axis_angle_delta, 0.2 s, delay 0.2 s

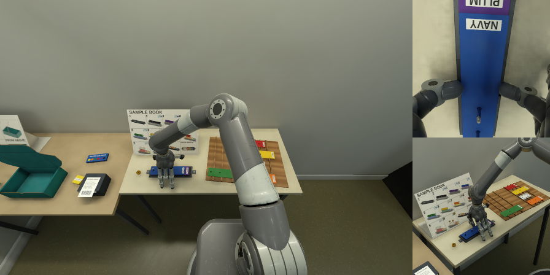R 501 380 26, 0 0 -100, -100 0 0, 49, tips 0 -37 161, 30 101 174, 0 35 164, -30 95 176. Base. Camera 17 157 901, 65 0 -76, 1 -100 0

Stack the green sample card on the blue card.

position: -0.1 -1.4 3.5; rotation: -0.11 0.99 -0.05 0.1; gripper: 5.1; thumb: 0.0 -0.2 0.1; index: 0.0 1.3 -0.8; middle: 0.0 0.1 0.0; ring: 0.0 1.9 -1.1
base: 0.0 0.0 0.0
